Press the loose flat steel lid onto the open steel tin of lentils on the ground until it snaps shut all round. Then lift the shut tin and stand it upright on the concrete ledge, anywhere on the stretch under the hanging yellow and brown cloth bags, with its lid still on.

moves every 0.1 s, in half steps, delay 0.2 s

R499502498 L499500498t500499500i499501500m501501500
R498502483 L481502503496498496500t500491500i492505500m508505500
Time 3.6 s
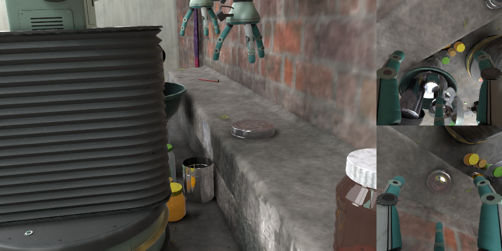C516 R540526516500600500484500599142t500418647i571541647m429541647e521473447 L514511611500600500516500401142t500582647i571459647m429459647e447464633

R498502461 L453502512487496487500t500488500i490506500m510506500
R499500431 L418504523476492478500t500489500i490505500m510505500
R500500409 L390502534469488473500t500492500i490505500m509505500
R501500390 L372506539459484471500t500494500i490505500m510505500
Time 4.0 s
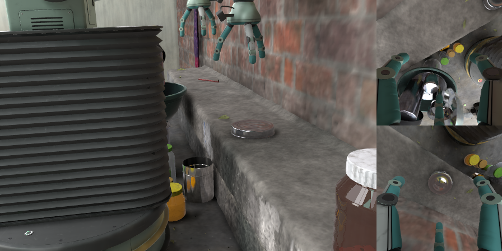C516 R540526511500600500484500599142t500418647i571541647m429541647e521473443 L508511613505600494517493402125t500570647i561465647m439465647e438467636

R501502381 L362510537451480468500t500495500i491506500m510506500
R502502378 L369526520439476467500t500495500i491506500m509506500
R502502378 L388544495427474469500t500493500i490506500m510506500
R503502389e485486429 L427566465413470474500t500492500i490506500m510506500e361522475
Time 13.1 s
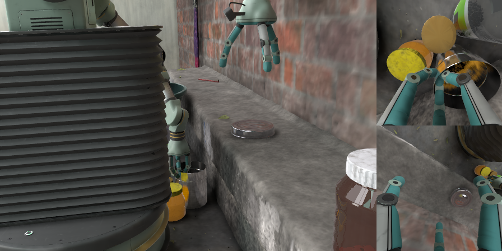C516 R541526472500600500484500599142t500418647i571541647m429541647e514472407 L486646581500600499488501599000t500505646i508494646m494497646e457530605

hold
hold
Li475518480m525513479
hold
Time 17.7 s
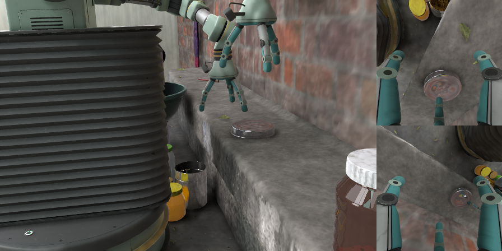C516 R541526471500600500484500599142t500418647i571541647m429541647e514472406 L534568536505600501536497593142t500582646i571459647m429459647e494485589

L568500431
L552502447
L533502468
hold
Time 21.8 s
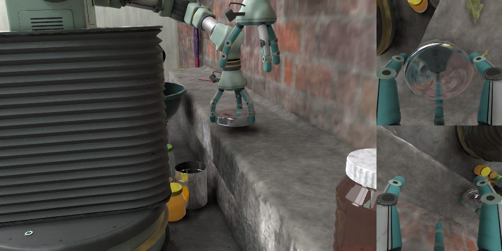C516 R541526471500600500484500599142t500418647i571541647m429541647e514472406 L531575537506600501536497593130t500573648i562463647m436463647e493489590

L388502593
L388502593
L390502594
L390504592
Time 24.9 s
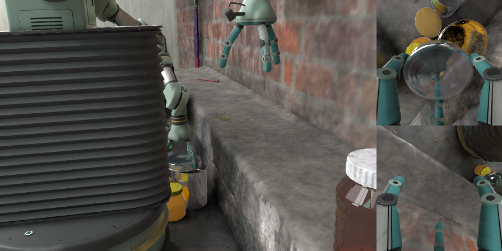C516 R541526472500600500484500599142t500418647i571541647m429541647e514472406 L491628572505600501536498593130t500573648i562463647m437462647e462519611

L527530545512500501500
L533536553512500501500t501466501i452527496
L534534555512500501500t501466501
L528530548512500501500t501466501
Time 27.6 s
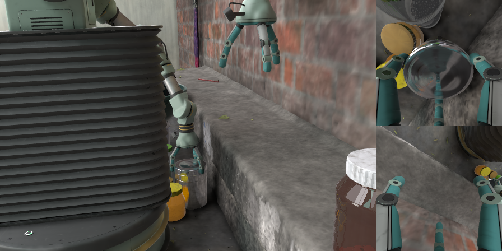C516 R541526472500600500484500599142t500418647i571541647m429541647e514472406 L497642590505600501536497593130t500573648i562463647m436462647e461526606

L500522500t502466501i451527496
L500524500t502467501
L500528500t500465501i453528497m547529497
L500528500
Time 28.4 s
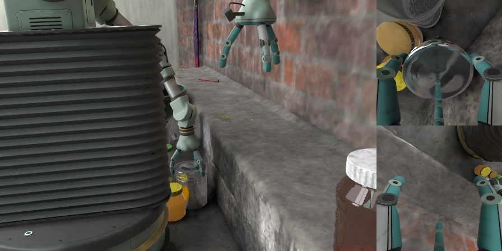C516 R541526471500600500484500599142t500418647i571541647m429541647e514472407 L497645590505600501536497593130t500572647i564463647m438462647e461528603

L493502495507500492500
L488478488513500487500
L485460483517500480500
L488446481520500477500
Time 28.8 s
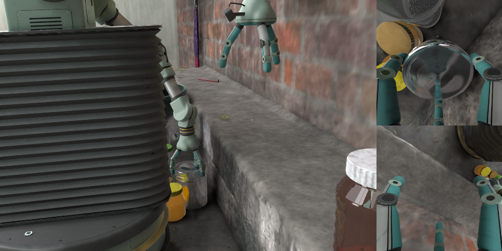C516 R541526471500600500484500599142t500418647i571541647m429541647e514472407 L497644590505600501536497593130t500572647i564463647m438462647e461528604

L489434478519500475500
L487432478519500475500
L485430478516500479500
L485432478513500485500
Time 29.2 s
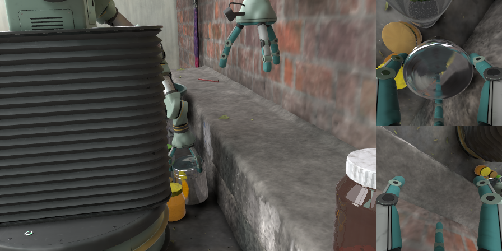C516 R541526472500600500484500599142t500418647i571541647m429541647e514472407 L495637587515598511535484592130t500572647i563463647m437462647e457525610

L483432479511500490500e490468529
L481430480508500494500e494466528
L478426482506500495500e494462529
L475422481
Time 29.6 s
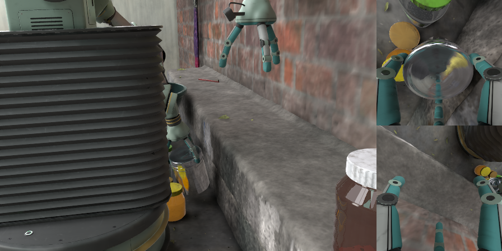C516 R541526472500600500484500599142t500418647i571541647m429541647e514472406 L493626584525595519533474591130t500572647i563463647m437462647e453522615

L472416480503500501500
L473410478500500504500
L473398473497500508500
L473388469493500512500
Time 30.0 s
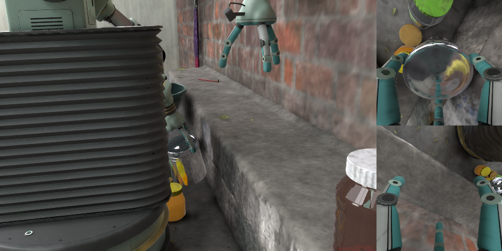C516 R541526472500600500484500599142t500418647i571541647m429541647e514472406 L489614581526594521533471590130t500572647i563463647m437462647e451517619

L480376463487500515500
L486370458484500517500
L499370449482500518500
L509372442482500518500e546412506
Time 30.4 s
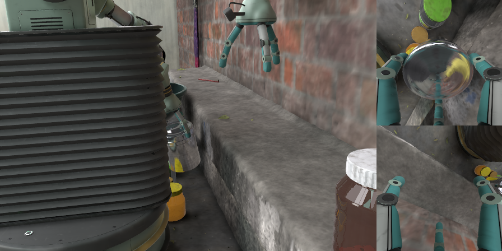C516 R541526472500600500484500599142t500418647i571541647m429541647e514472407 L484594576520597517534477591130t500572647i563463647m437462647e451506625

L519374435482500518500t500465501i453528497m547528497
L525374429483500515500
L529376428486500512500
L533378426491500509500
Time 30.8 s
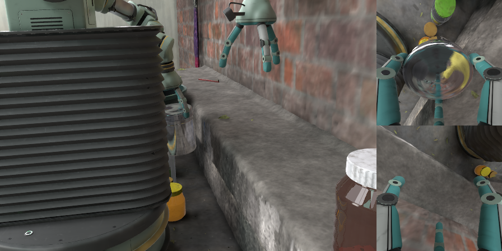C516 R541526472500600500484500599142t500418647i571541647m429541647e514472407 L485575568511599508535488593130t500572647i564463647m438462647e456497625

L542384423495500507500
L555392422
L571408423
L586424426499500498500
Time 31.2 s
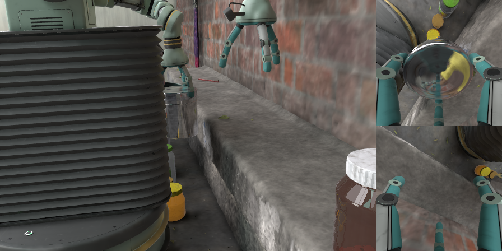C516 R541526472500600500484500599142t500418647i571541647m429541647e514472407 L491553554505600501536497593130t500572647i564463647m438462647e472481618

L603446429
L617462434
L627478437
L632490442
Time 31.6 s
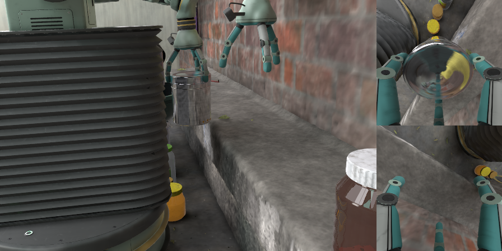C516 R541526472500600500484500599142t500418647i571541647m429541647e514472407 L503542544505600501536497593130t500572647i564463647m438462647e481474609

L631500444
L625508450
L610516457
L594524465
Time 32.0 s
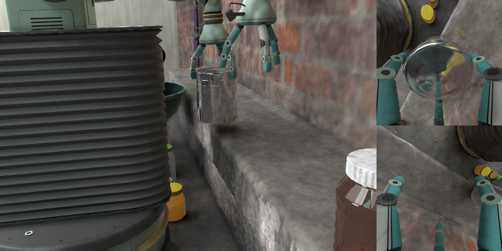C516 R541526471500600500484500599142t500418647i571541647m429541647e514472406 L524540534504600501536497593130t500572647i564463647m438462647e491473596

L570534474
L546540484
L523536493
L510528497
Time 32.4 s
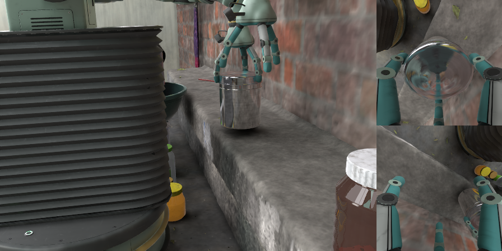C516 R541526471500600500484500599142t500418647i571541647m429541647e514472406 L542544527504600501536498593130t500572647i564463647m438462647e498478582

L502518499
L500512500
L498508501
hold
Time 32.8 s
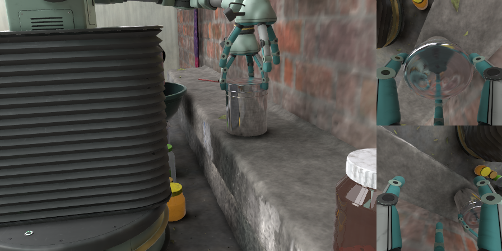C516 R541526471500600500484500599142t500418647i571541647m429541647e514472406 L544548526505600501536497593130t500572647i564463647m438462647e498481580

hold
hold
Lt500472502i462523500m538522500
L498508501t500489502i485509503m515509503
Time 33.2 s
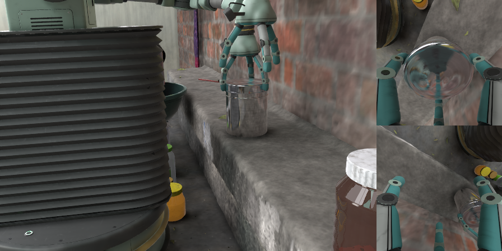C516 R541526471500600500484500599142t500418647i571541647m429541647e514472406 L544549526505600501536498593130t500572647i564463647m438462647e498481580

Lt500501500i501500500m499500500
L497506499t500502500i502499500m498499500
L497504499t500502500i502498500m498499500
L497500499t500503501i503498501m497498501
L498484501t500507500i504497501m496498501
L496464502t500507499i503498500m496499500
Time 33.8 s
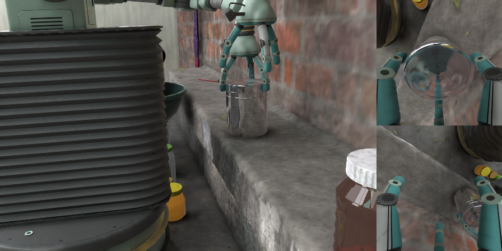C516 R541526471500600500484500599142t500418647i571541647m429541647e514472406 L544549526505600501536497593137t500576647i567461647m434461647e498481580

L494442501t500504499
L484428499t500500499
L457434494t500499500
L427448492m499500500
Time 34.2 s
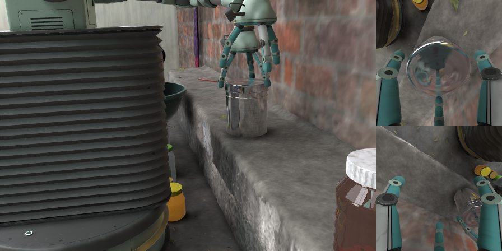C516 R541526471500600500484500599142t500418647i571541647m429541647e514472406 L544545526505600501536497593142t500583647i570459647m430459647e498478581

L407466488
L403480488
L412488490
L428492491
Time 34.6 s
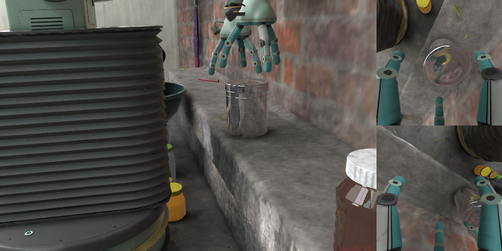C516 R541526471500600500484500599142t500418647i571541647m429541647e514472406 L535535525506600501536497593142t500582647i571459647m429459647e497470585

L454496494
hold
hold
L496502500
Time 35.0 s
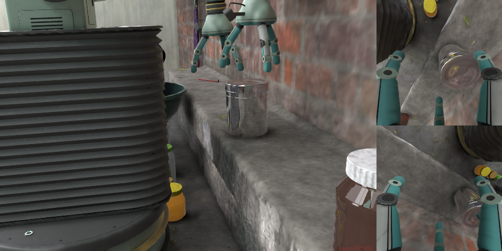C516 R541526471500600500484500599142t500418647i571541647m429541647e514472406 L523533523506600501536497593142t500582647i571459647m429459647e495466587

hold
L498502501
hold
hold
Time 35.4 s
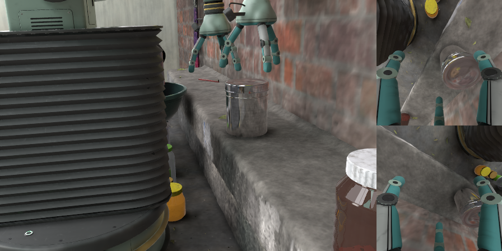C516 R541526471500600500484500599142t500418647i571541647m429541647e514472406 L522533523505600501536497593142t500582647i571459647m429459647e495466588

hold
hold
hold
hold
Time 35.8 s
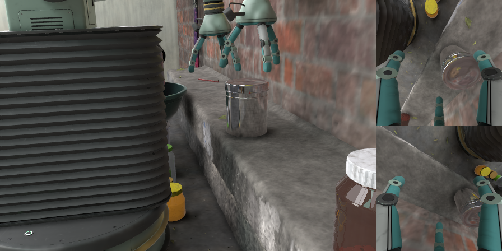C516 R541526471500600500484500599142t500418647i571541647m429541647e514472406 L522533523505600501536497593142t500582647i571459647m429459647e495466588

done
